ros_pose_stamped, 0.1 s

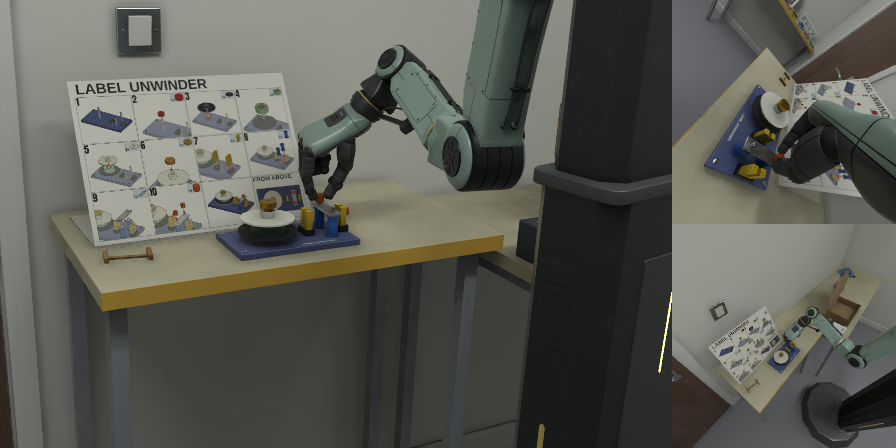R 553 -40 933, 27 -9 -96, 34 94 1, 1, tips 20 42 149, 22 71 150, 9 53 79, -14 51 70. Base. Camera -688 893 1372, 75 -59 -31, -61 -79 4
pose: {position: {x: 0.5525, y: -0.0402, z: 0.9328}, orientation: {x: 0.173, y: 0.975, z: -0.021, w: 0.140}}
gripper: {position: 0.0011}
thumb: {thumb_x: 0.0198, thumb_y: 0.0419, thumb_z: 0.1487}
index: {index_x: 0.0217, index_y: 0.0712, index_z: 0.1501}
middle: {middle_x: 0.0086, middle_y: 0.0531, middle_z: 0.0787}
ring: {ring_x: -0.0136, ring_y: 0.0509, ring_z: 0.0696}
base: {forward: 0.0000, left: 0.0000, turn_left: 0.000}

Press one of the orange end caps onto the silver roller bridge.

pose: {position: {x: 0.5525, y: -0.0403, z: 0.9290}, orientation: {x: 0.173, y: 0.975, z: -0.021, w: 0.140}}
gripper: {position: 0.0000}
thumb: {thumb_x: 0.0218, thumb_y: 0.0580, thumb_z: 0.1438}
index: {index_x: 0.0236, index_y: 0.0556, index_z: 0.1442}
middle: {middle_x: 0.0086, middle_y: 0.0539, middle_z: 0.0777}
ring: {ring_x: -0.0136, ring_y: 0.0509, ring_z: 0.0684}
